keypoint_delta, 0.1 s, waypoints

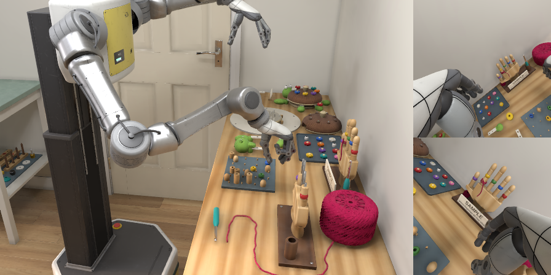R 216 588 1084, 2 100 1, 99 -2 13, 22, tips 15 32 134, 26 70 136, 6 69 136, -11 43 71. L 141 292 1377, 0 100 0, -98 0 22, 104, tips 9 10 133, 25 -112 135, 6 -113 135, -11 -113 131. Base. Camera 731, 0 43 90, 100 0 0

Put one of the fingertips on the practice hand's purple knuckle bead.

R470523551503500509495501491t500499500i500500500m500500500r500500499 L500500500500500501500500501 B500500500
